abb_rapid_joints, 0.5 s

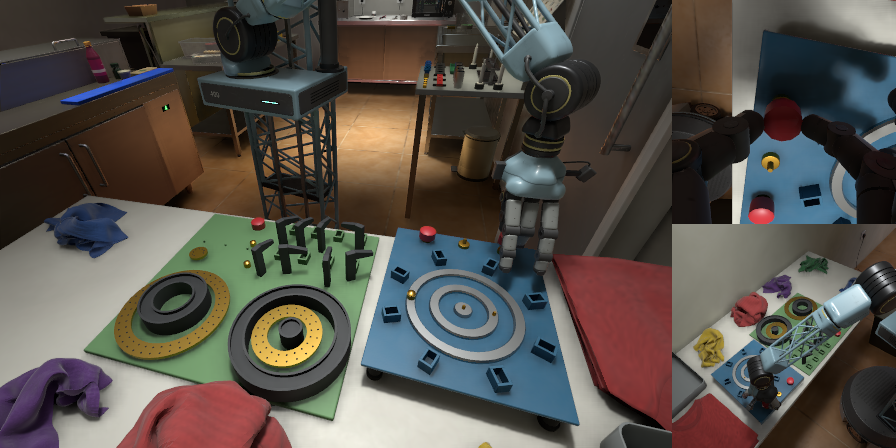R joints -84 58 -14 74 13 49 50, 261 798 106, 3 0 -100, 95 31 3, 31, tips 0 -29 176, 30 94 176, 0 25 178, -30 100 175. Torso joints 573. Camera 889 744 533, -70 -39 -60, -47 88 -3
MoveAbsJ [-84.3,57.6,-13.7,73.9,13.1,49.4,50.1], vmax, fine, tool0;
g_MoveTo 30.7;
Set_thumb [0.0,-29.2,175.8];
Set_index [30.3,94.1,176.2];
Set_middle [0.0,24.8,177.9];
Set_ring [-30.3,99.6,174.7];
Set_torso [573.4];

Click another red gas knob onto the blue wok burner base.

MoveAbsJ [-84.1,58.5,-13.5,73.9,13.2,48.4,50.0], vmax, fine, tool0;
g_MoveTo 16.0;
Set_thumb [0.0,-21.1,173.4];
Set_index [30.3,94.9,176.4];
Set_middle [0.0,12.6,174.1];
Set_ring [-30.3,99.2,174.9];
